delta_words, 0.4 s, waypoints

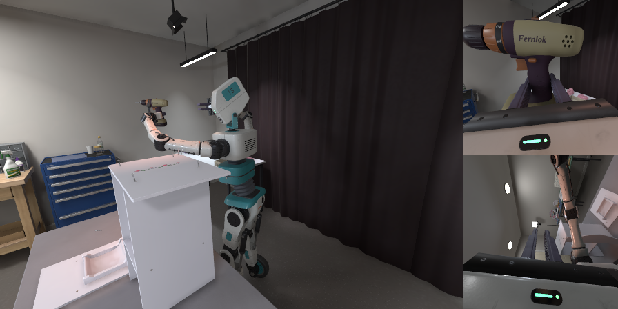R -222 -39 1401, -50 0 -86, 9 99 -5, 18. L -569 5 1583, 3 -10 99, 99 -12 -4, 47. Base. Camera 703, -1 22 98, 100 3 0

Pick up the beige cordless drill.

R right 1 near 1 tipaway 0 L right 1 up 4 near 1 tipleft 1 close 10 B375503469
